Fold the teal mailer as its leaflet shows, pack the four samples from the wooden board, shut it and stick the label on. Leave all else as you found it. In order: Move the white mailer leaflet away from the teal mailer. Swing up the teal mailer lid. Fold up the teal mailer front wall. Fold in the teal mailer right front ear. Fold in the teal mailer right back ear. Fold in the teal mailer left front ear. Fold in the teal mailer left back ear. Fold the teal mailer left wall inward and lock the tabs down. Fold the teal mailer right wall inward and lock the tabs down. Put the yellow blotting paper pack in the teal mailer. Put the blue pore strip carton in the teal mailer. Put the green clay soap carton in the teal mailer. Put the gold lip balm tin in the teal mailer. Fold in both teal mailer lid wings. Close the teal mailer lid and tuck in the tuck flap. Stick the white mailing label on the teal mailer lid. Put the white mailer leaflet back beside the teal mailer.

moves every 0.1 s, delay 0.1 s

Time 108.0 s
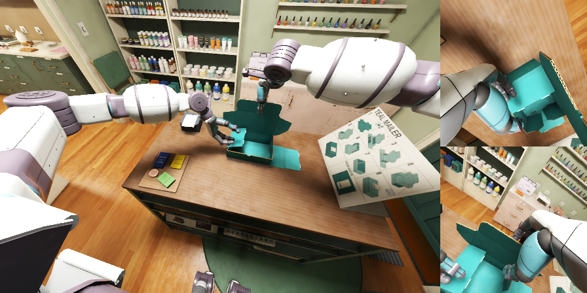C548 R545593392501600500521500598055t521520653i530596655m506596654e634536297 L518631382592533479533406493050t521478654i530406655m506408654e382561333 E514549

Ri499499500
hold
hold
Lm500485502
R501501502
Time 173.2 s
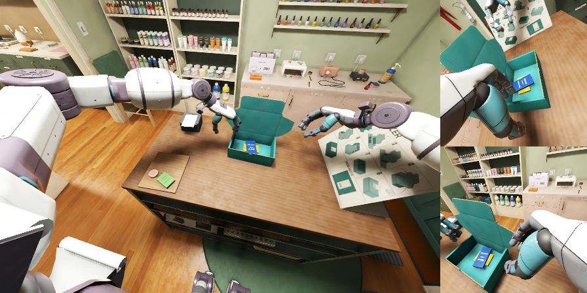C549 R596610372438579501505504600036t521530653i530586654m506586654e667557237 L500630390500600501401500489073t521489653i530395654m505395654e377549332 E514549

L441507461499482500500e443492451
L445509453500481501500
L448512449499480501500
L450510449499479500500
L450509451500479500500
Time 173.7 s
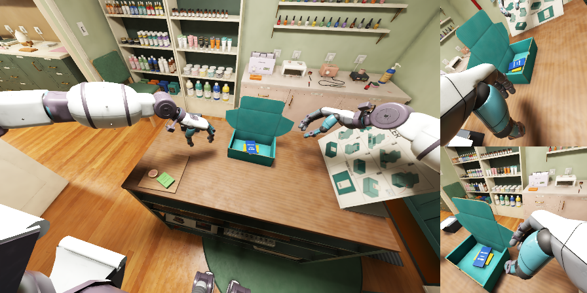C549 R596610372438579501505503600036t521530653i530586654m506586654e667557237 L472634369500600500409500458074t521489653i530395654m506395654e350547304 E514549

L449511450500480500500
L449511450499480500500
L449511449499480500500
L449511450499480501500
L452510453499481501500e481489431
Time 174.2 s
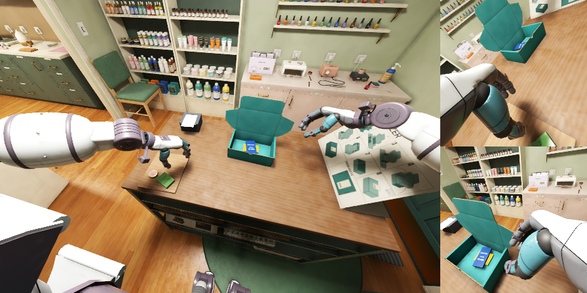C549 R596610372438579501505503600036t521530653i530586654m506586654e667557237 L446639344501600500430501429074t521489653i530395654m506395654e333543268 E514549

L470506469499488500500e489493453
L489502488500495500500
hold
hold
hold
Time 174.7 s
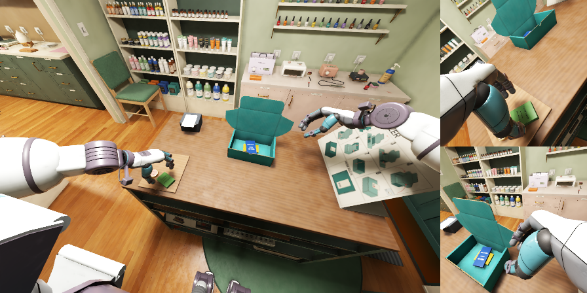C549 R596610372438579501505504600036t521530653i530586654m506586654e667557237 L436641334500600500441500419074t521489653i530395654m506395654e330542256 E514549

L499500500
L499502499
L498516501
L498530503
L499533503
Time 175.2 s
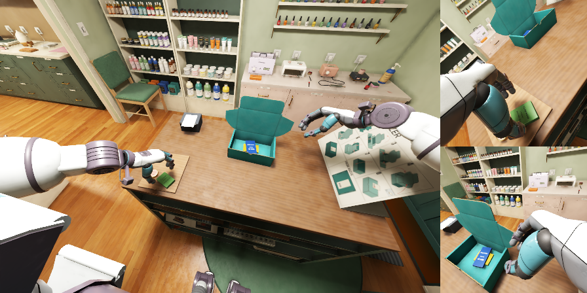C548 R596610372438579501505503600036t521530653i530586654m506586654e667557238 L435645335500600500441500419074t521489653i530395654m506395654e331543260 E514549

L499526503
L500521501
L500519499
L501512499
hold
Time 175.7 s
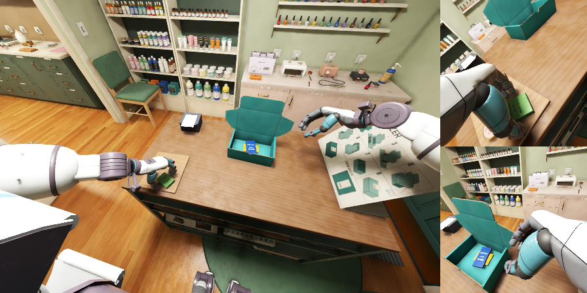C549 R596610372438579501505503600036t521530653i530586654m506586654e667557237 L435657335500600500441500419074t521489653i530395654m505395654e332545266 E514549

L499502500t501497500i500503500m500502500
Lt501493500i500506500m500505500
Lt500490500i500509500m500508500
L499502500500499500500t500487500i500510500m500511500
Lt500488500i500511500m500512500
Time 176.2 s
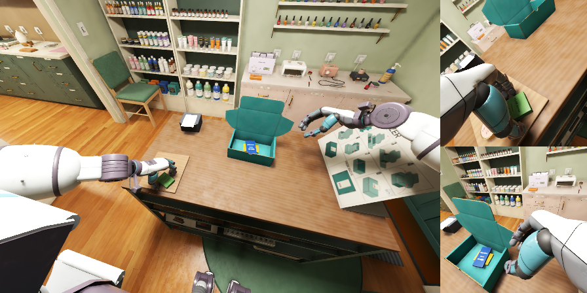C549 R596610372438579501505504600036t521530653i530586654m506586654e667557237 L435657335500600500441500419064t521486653i530402654m506401654e332545266 E514549

Lt501489500i500511500m500511500
Lt501490500i500505500m500505500
Lt501501500i499500500m501500500
Lt501497500i500501500
Lt501494499i500504499m500502499
Lt501491499i500505499m500503499
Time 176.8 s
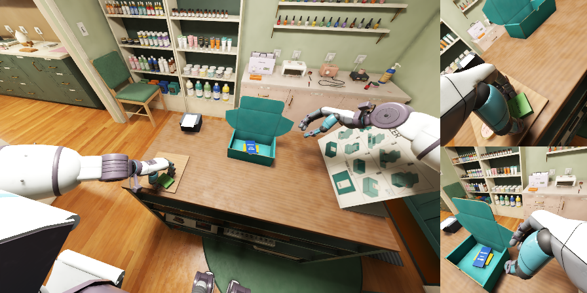C549 R596610372438579501505504600036t521530653i530586654m506586654e667557237 L435657335500600499441499419049t521480653i530411654m506411654e332545266 E514549

hold
Lt501489499i500506500m500504500
hold
hold
L499502500
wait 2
L499483500
L501464502500501500500
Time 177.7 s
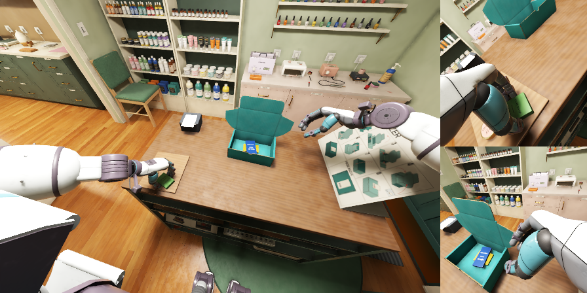C549 R596610372438579501505503600036t521530653i530586654m506586654e667557237 L435657335500600500441500419048t521480653i530412655m506411655e332544265 E514549

L509452511500504500500
L519456521500509500500
L534469539500516500500
L545482554500521500500
L552490562499524500500e530509580
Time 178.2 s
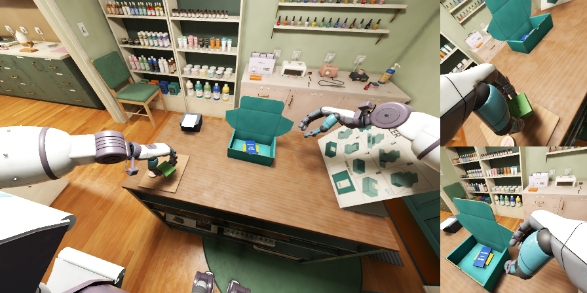C548 R596610372438579501505503600036t521530653i530586654m506586654e667557238 L444638346500600500430500429048t521479653i530411655m506411655e335545276 E514549

L552490562500525500500
L552488561501525500500
L552490559500525500500
L552490558500525500500
L553490557501524500500e557505564
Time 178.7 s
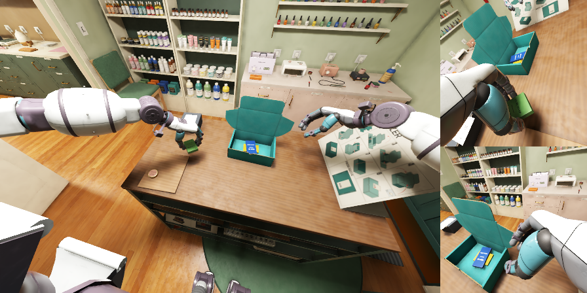C549 R596610372438579501505504600036t521530653i530586654m506586654e667557237 L470633376499600499406499465048t521479653i530411655m506411655e357547314 E514549

L559494545501520499500e558505556
L564497529501515499500e557506549
L568499509501510500500e552505539
L568502495501507501500e549504533
L569502490502506500500t500489499m500504499e548503529
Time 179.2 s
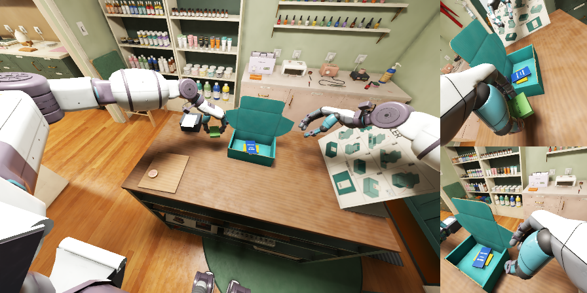C549 R596610372438579500505504600036t521530653i530586654m506586654e667557237 L501632391500600499400500494048t521479653i530411655m506411655e385550337 E514549

L568503490501505500500e550503527
L568505490500505500500e552504525
L567505491501504499500e553504522
L561509493501503499500e550506517
L550512495e544508513
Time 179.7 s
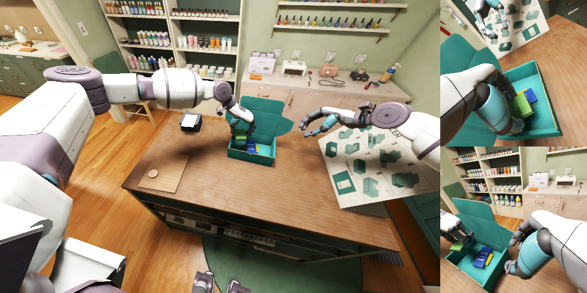C549 R596610372438579501505504600036t521530653i530586654m506586654e667557237 L535634387500600500400500502048t521479653i530411655m506411655e411552349 E514549

L529508498
L510504499
hold
L498500500
Lt500490498i500507498
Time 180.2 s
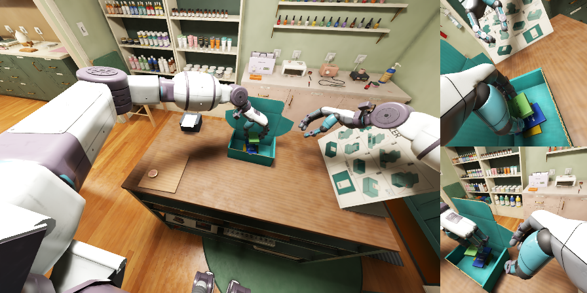C549 R596610372438579501505503600036t521530653i530586654m506586654e667557237 L546636387500600500400500503048t521479653i530411655m506411655e418553351 E514549

L500501500500501500500
L500502500
L500515500
L499528500
L499534500e506517500
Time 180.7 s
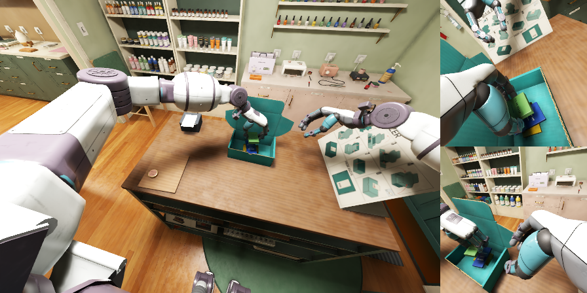C549 R596610372438579501505503600036t521530653i530586654m506586654e667557237 L546640387500600500400500504048t520479653i530412654m506411655e418557351 E514549

L500529501e505513500
L501523501e505510499
L500520500t500492499i500504499m500503499
L499512500t500497500i500501500m500501500
Lt500501500i500499500m500499500
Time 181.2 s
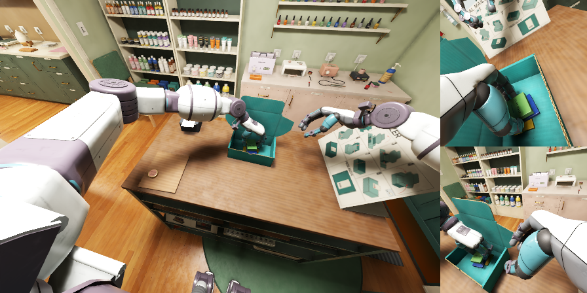C549 R596610372438579501505503600036t521530653i530586654m506586654e667557237 L546653387500600500400500504048t520480653i530411654m506411655e421563350 E514549

hold
Lt500501500i500499500m500499500
Lt500501500i500499500m500499500
Lt500503500i500497500m500497500
Lt500506500i500492500m500492500
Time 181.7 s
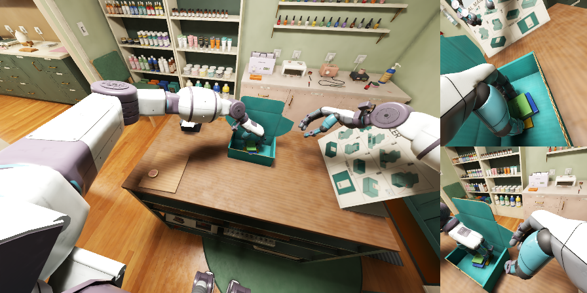C549 R596610372438579501505504600036t521530653i530586654m506586654e667557237 L546654387500600500400500504052t520482653i530410655m506409655e420563350 E514549

Lt501504500m500492500
Lt501501500
Lt501498500m500498499
Lt501497500
hold
hold
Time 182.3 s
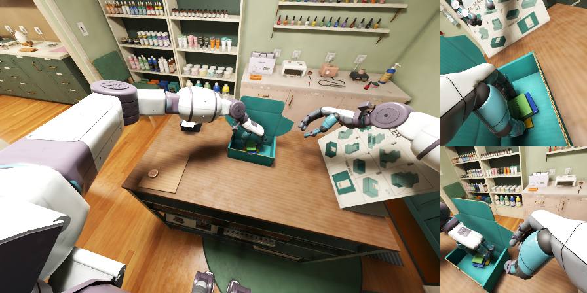C549 R596610372438579501505504600036t521530653i530586654m506586654e667557237 L546653387500600500400500504062t521483653i530402655m506401654e420563350 E514549

L500478500
L499457500t500502500i499497500m500498500e492476502
L490444502500499500500m500497500e483468500
L476453501499498500500i500498500m500499500e474473496
L453470504499496500500t500503500i500498500m500498500e456483488
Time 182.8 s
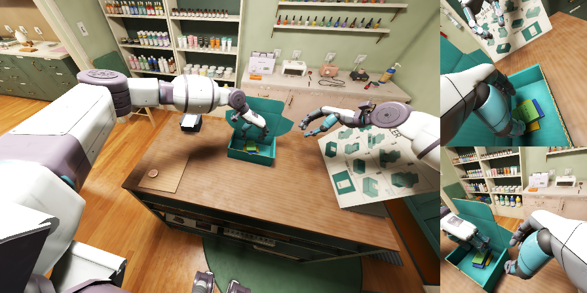C549 R596610372438578501505503600036t521530653i530586654m506586654e666557237 L541636387500600500400500502065t521485653i530399655m506399654e414553350 E514549

L433484508500495500500i500498500e442490481
L420493510499494500500e436494474
R499500500500500500500 L418494509499493500500e437496470
L420493503499493500500e438494465
L423495492500494500500e440494460
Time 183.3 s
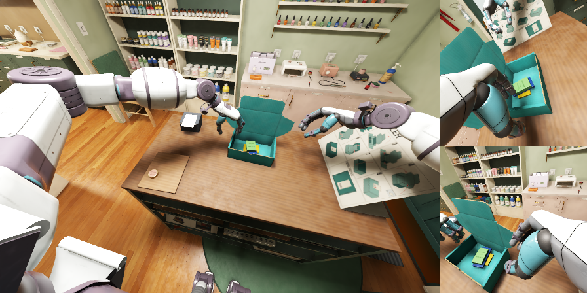C549 R596610371438578501506503600036t521530653i530586654m506586654e667557236 L505630390500600500400500492069t521487653i530398655m506398654e384548336 E514549

L428499474499495501500e440495455
L434500459499496501500e441494449
L437503449499496501500e443496444
L439502447500496500500e445495438
L440502446499496500500
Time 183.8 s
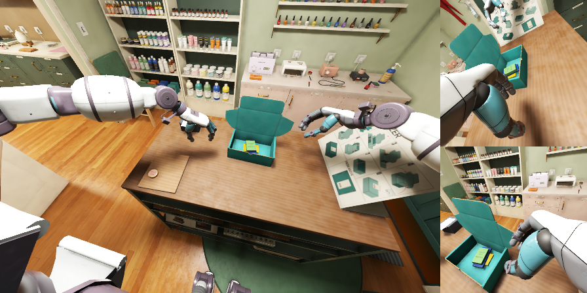C549 R596610372438578501506503600036t521530653i530586654m506586654e667557237 L471630371500600501401500484069t521487653i530398655m506398654e354546309 E514549

L440503446499496500500
L440502447499496501500
L439503448499496501500
L437507454499497500500
L435513465499498500500
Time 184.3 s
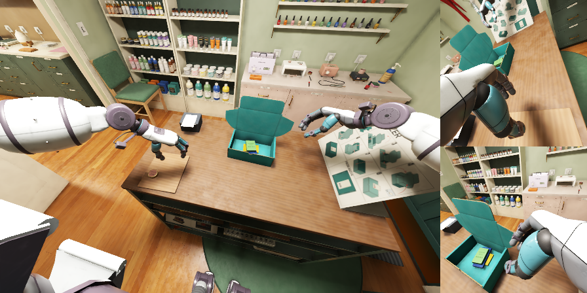C549 R596610372438578501505503600036t521530653i530586654m506586654e667557237 L441631345500600501403500477069t521487653i530398655m506398654e334543271 E514549

L434523485
L439529504498499501500e494499474
R500501502 L460523510
L484510507
L498502501
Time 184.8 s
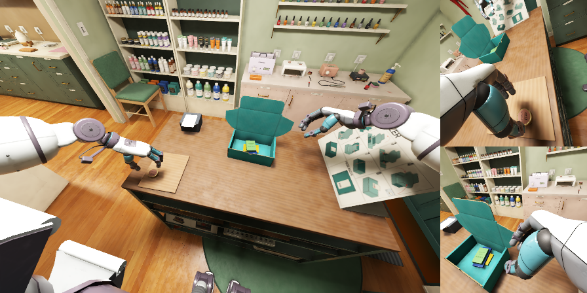C549 R596610372438578501506503600036t521530653i530586654m506586654e667557237 L418641343500600499403500476069t521487653i530398655m506398654e331542257 E514549

hold
hold
hold
hold
L500501502
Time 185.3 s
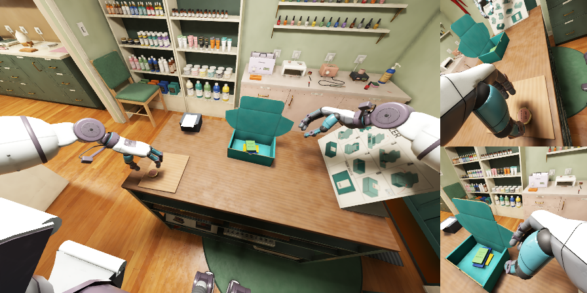C549 R596610372438578501506503600036t521530653i530586654m506586654e667557237 L418640343500600499403499476069t521487653i530398655m506398654e330542257 E514549

hold
hold
hold
L500515501
L500530503
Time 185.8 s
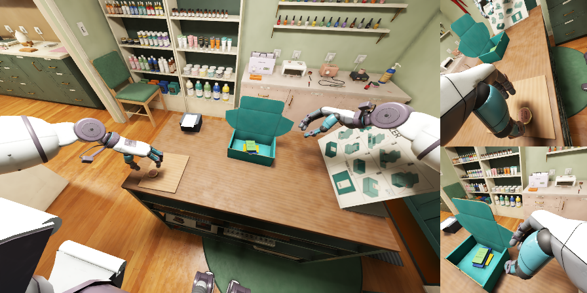C549 R596610372438578501505503600036t521530653i530586654m506586654e667557237 L418642343500600500403499476069t521487653i530398655m506398654e330542259 E514549

L501534503
L501526502
L500521501501500500500
L499519499
L500512499
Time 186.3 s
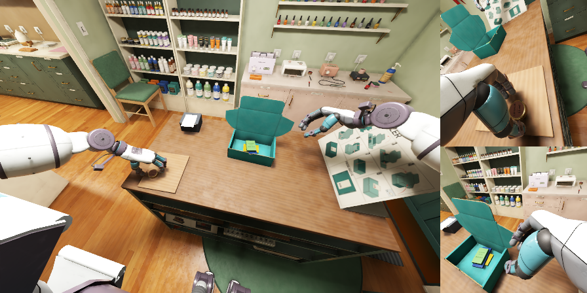C549 R596610372438578501505503600036t521530653i530586654m506586654e667557237 L418656344500600499403500476069t521487653i530398655m506398654e332544265 E514549

hold
hold
Lt500497500i500502500m500501500
Lt500494500i500505500m500505500
Lt500491500i500509500m500508500
Lt500489500i500510500m500511500
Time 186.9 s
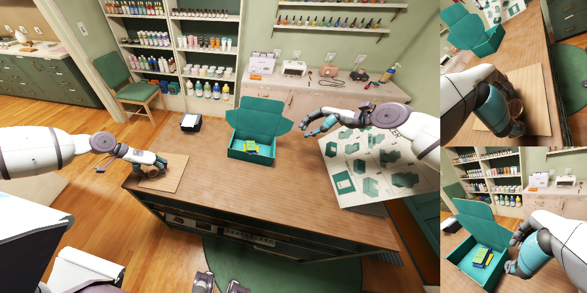C549 R596610372438578501505503600036t521530653i530586654m506586654e667557237 L418657344500600500403500476062t521483653i530401655m506400654e332544266 E514549

Lt500489500i500511500m500511500
Lt500490500i500510500m500511500
Lt500493500i500505500m500504500
Lt500502500i500501500m500499500
Lt500498499i500503499m500499500
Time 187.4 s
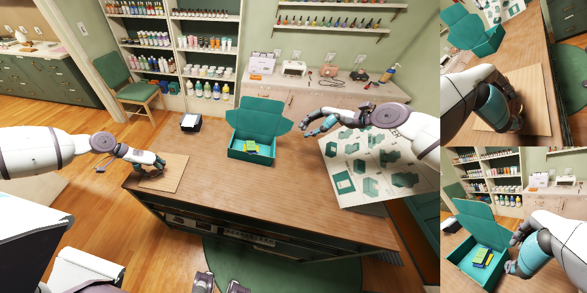C549 R596610372438578501505503600036t521530653i530586654m506586654e667557237 L418657344500600500403500476042t521474654i530411655m506413654e332544266 E514549

Lt501494499i500506499m500501500
Lt501491498m500503499
Li500506499
Lt501490498i500508498m500503499
Lt501491499
hold
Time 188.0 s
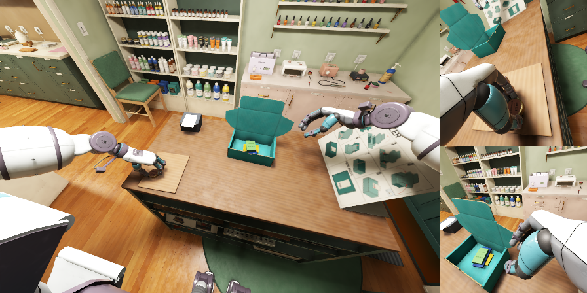C549 R596610372438578501505503600036t521530653i530586654m506586654e667557237 L418657344500600500403500476039t521472653i530413655m506414654e332544266 E514549

Lm500502500
hold
hold
L500482500
L500464500
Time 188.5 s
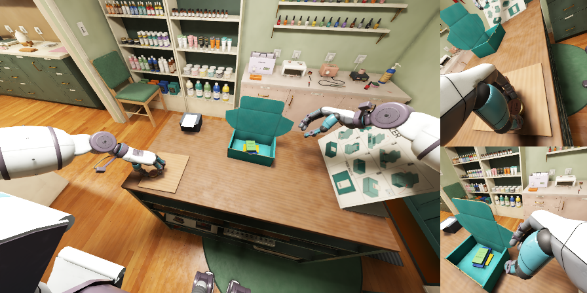C549 R596610372438578501506504600036t521530653i530586654m506586654e667557237 L418655343500600500403500476039t521473653i530413654m506415654e332543265 E514549

L500452500
L502453500
L512457508
L525463518499501500500
L542478531499503500500
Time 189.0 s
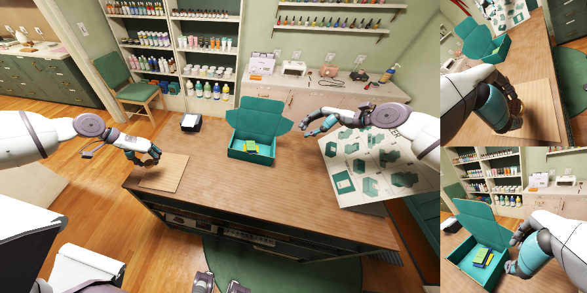C548 R596610372438578501505503600036t521530653i530586654m506586654e667557238 L422633347500600500403500476039t521473653i530413654m506415654e331541262 E514549

L553491541500504500500
L560499546500504500500e525508572
L561499546500503500500e531505573
L561498545501503500500
L561500543501504500500
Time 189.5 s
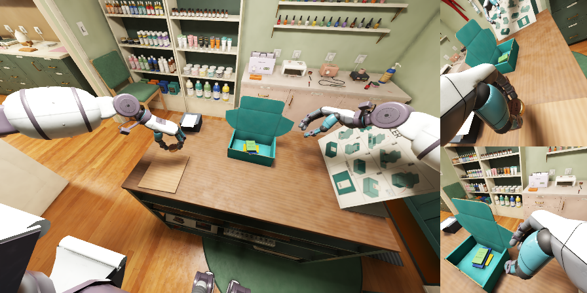C549 R596610371438579500505504600036t521530653i530586654m506586654e667557237 L450631368499600499402499482039t521473653i530413654m506415654e344544295 E514549

L561499544501504499500
L560499545501503499500e547503559
L561501543501503500500e551502556
L563500539501504500500e553502552
L565501525501504500500e551504544
